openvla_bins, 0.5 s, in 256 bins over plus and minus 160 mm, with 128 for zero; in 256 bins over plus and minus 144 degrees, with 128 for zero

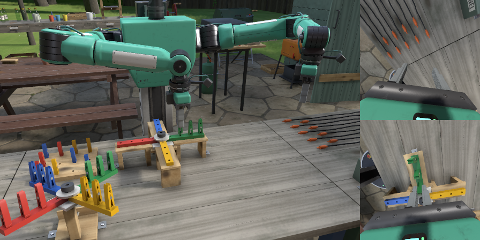R 0 8 935, 1 89 46, 20 45 -87, 11. L 457 -90 1006, 1 89 45, -42 41 -81, 68. Base. Camera 566, -1 -90 -44

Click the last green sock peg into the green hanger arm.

128 143 136 128 128 128 0 128 128 128 128 128 128 157 128 128 128
